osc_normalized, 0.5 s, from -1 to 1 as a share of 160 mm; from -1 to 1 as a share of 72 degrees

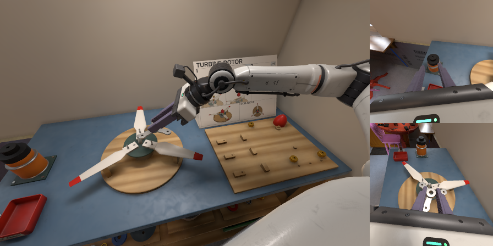R 513 -119 161, 41 62 -67, 83 -55 0, 31. L 543 304 225, 74 9 -67, 12 -99 0, 43. Base. Head -28 42. Camera 144 -39 493, 66 -35 -67, -47 -88 0

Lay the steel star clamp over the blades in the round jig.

[0.012, 0.036, -0.017, 0.005, 0.001, 0.011, 1.00, 0.000, 0.000, 0.000, 0.000, 0.000, 0.000, 0.32, 0.000, 0.000, 0.000, 0.000, 0.000]
